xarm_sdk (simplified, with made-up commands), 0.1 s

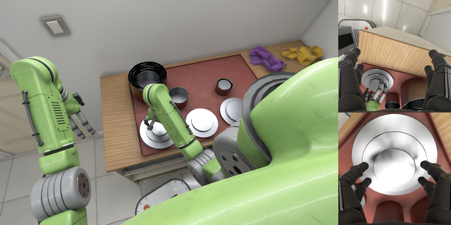R 406 -162 61, -1 0 -100, 79 62 0, 100, tips 18 -58 146, 18 58 146, -18 58 146, -18 -59 147. L 515 121 219, 0 0 -100, 100 0 0, 126, tips 18 74 147, 18 -74 147, -18 -74 147, -18 74 147. Base. Head -30 60. Camera 91 -33 776, 43 -25 -87, -50 -87 0
right.set_servo_cartesian([406.4, -161.7, 60.8, -179.8, -0.4, 128.0])
right.set_gripper_position(672)
right.move_thumb(18.2, -57.9, 146.4)
right.move_index(18.4, 57.7, 146.4)
right.move_middle(-18.4, 58.1, 146.4)
right.move_ring(-18.4, -59.0, 146.8)
left.set_servo_cartesian([515.0, 121.2, 218.7, -179.9, 0.0, 89.8])
left.set_gripper_position(850)
left.move_thumb(18.4, 74.0, 146.6)
left.move_index(18.4, -74.1, 146.5)
left.move_middle(-18.4, -74.1, 146.5)
left.move_ring(-18.4, 74.1, 146.5)
base.move(0.0, 0.0, 0.0)
head.move(-30.0, 60.1)

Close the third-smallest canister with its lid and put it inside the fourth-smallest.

right.set_servo_cartesian([406.1, -162.3, 48.2, -179.9, -0.4, 128.0])
right.set_gripper_position(628)
right.move_thumb(18.2, -57.5, 146.4)
right.move_index(18.4, 51.7, 146.4)
right.move_middle(-18.4, 52.1, 146.4)
right.move_ring(-18.4, -55.9, 146.8)
left.set_servo_cartesian([514.8, 121.1, 218.9, -179.8, -0.1, 89.8])
base.move(0.0, 0.1, 0.0)
